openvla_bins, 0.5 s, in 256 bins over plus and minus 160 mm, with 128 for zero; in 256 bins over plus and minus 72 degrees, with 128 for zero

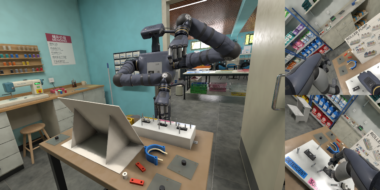R 126 118 717, 7 97 25, -36 26 -90, 9, tips 14 33 124, 24 56 125, 6 59 125, -10 43 56, -22 42 51. L 142 -126 582, 6 97 25, 49 -25 84, 29, tips 16 -16 107, 16 -77 108, 6 -44 74, -10 -40 66, -21 -39 59. Base. Camera 415, -7 -97 -25

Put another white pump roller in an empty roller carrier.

129 138 130 128 128 128 0 128 128 128 128 128 128 128 128 128 128 128 128 128 128 128 128 128 128 128 128 128 78 128 128 128 128 128 128 128 128 128 128 128 128 128 128 128 128 128 128
